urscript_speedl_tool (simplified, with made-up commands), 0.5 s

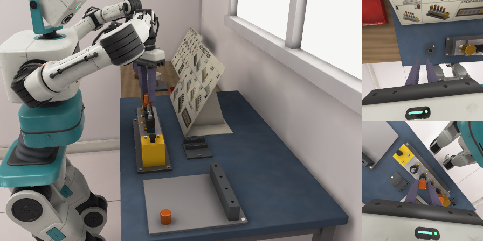R -116 443 1135, 0 100 0, -74 1 67, 27. L -197 448 1489, 0 100 0, 23 0 -97, 21. Base. Camera 627, 0 43 90, 100 1 0

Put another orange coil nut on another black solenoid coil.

right: speedl(in_tool([-0.001, 0.001, 0.003, 0.00, 0.00, 0.00]), a=5)
right: rq_move(255)
left: speedl(in_tool([0.000, 0.000, 0.000, 0.00, 0.00, 0.00]), a=5)
left: rq_move(214)
set_base([0.000, 0.000, 0.000])
